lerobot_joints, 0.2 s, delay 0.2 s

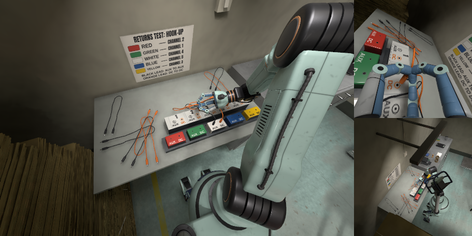R joints 38 29 119 64 84 -70, 377 -37 1009, 25 90 -36, 96 -26 3, 0, tips 0 -10 133, 5 0 133, -5 2 133. Torso joints 268. Base. Camera 39 189 1503, 51 -17 -85, -31 -95 0
{"j1.pos": 37.6, "j2.pos": 28.9, "j3.pos": 119.2, "j4.pos": 64.2, "j5.pos": 83.6, "j6.pos": -69.8, "grip.pos": 0, "thumb_x.pos": 0.0, "thumb_y.pos": -10.0, "thumb_z.pos": 132.6, "index_x.pos": 5.0, "index_y.pos": -0.3, "index_z.pos": 133.5, "middle_x.pos": -4.6, "middle_y.pos": 1.6, "middle_z.pos": 133.1, "t1.pos": 268.3, "forward.pos": 0.0, "left.pos": 0.0, "turn_left.pos": 0.0}

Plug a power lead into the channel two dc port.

{"j1.pos": 37.3, "j2.pos": 31.1, "j3.pos": 119.6, "j4.pos": 64.7, "j5.pos": 82.3, "j6.pos": -72.1, "grip.pos": 1, "thumb_x.pos": 0.0, "thumb_y.pos": -0.5, "thumb_z.pos": 125.9, "index_x.pos": -11.2, "index_y.pos": -6.3, "index_z.pos": 120.8, "middle_x.pos": 10.6, "middle_y.pos": -6.4, "middle_z.pos": 120.5, "t1.pos": 268.3, "forward.pos": 0.0, "left.pos": -0.2, "turn_left.pos": 0.0}
